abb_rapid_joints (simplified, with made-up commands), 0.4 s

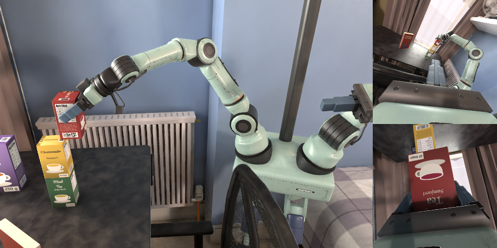R joints 85 8 55 77 115 -42 -122, 340 -676 1157, 32 -75 -58, 92 39 -1, 83. L joints -40 -22 -28 121 58 59 102, 257 53 1240, 21 -97 -10, -90 -23 38, 0. Torso joints 303. Camera 1016 -91 1530, -85 -26 -45, -29 96 1
T_ROB_R: MoveAbsJ [84.6,8.1,55.4,76.6,115.4,-42.3,-122.3], v10, fine, tool0;
T_ROB_R: g_MoveTo 82.8;
T_ROB_L: MoveAbsJ [-39.6,-22.4,-27.7,121.4,58.4,58.6,101.9], v10, fine, tool0;
T_ROB_L: g_MoveTo 0.0;
Set_torso [303.1];

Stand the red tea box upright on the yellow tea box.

T_ROB_R: MoveAbsJ [74.4,24.9,55.1,56.2,106.5,-48.7,-131.0], v300, fine, tool0;
T_ROB_R: g_MoveTo 81.4;
T_ROB_L: MoveAbsJ [-44.7,-8.3,-21.6,122.1,63.3,57.9,105.7], v300, fine, tool0;
